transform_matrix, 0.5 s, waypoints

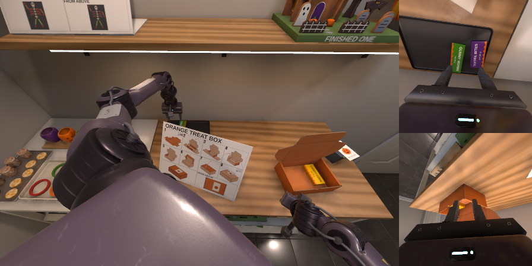R 514 -61 133, 60 10 -79, -17 98 -1, 32. L 433 653 127, 9 10 -99, -75 66 0, 62. Base. Head 48 50. Camera 106 60 778, 43 48 -77, 74 -67 0
right matrix: -0.781 -0.173 0.601 0.514 -0.143 0.985 0.097 -0.061 -0.608 -0.011 -0.794 0.133; gripper: 0.032
left matrix: -0.655 -0.751 0.090 0.433 -0.744 0.661 0.101 0.653 -0.136 -0.001 -0.991 0.127; gripper: 0.062
base: 0.000 0.000 0.000
head: 0.839 0.873

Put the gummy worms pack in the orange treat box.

right matrix: -0.781 -0.173 0.600 0.515 -0.143 0.985 0.097 -0.060 -0.608 -0.010 -0.794 0.133
left matrix: -0.727 -0.679 0.103 0.458 -0.672 0.734 0.096 0.632 -0.141 0.000 -0.990 0.038; gripper: 0.058
